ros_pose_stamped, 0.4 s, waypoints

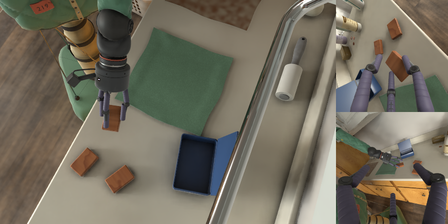R 515 -247 296, 35 92 -18, 93 -34 10, 102. L 634 49 98, 55 -38 -75, -79 -53 -31, 52. Camera 916 115 802, -32 11 -94, 36 93 -2
right_pose: {position: {x: 0.5148, y: -0.2468, z: 0.2963}, orientation: {x: -0.611, y: -0.467, z: -0.545, w: 0.334}}
right_gripper: {position: 0.1019}
left_pose: {position: {x: 0.6340, y: 0.0486, z: 0.0977}, orientation: {x: 0.799, y: -0.485, z: 0.356, w: 0.021}}
left_gripper: {position: 0.0523}

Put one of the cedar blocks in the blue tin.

right_pose: {position: {x: 0.5158, y: -0.2467, z: 0.2959}, orientation: {x: -0.611, y: -0.467, z: -0.545, w: 0.334}}
right_gripper: {position: 0.1020}
left_pose: {position: {x: 0.6775, y: 0.1032, z: 0.1074}, orientation: {x: 0.925, y: -0.301, z: 0.232, w: -0.032}}
left_gripper: {position: 0.0378}
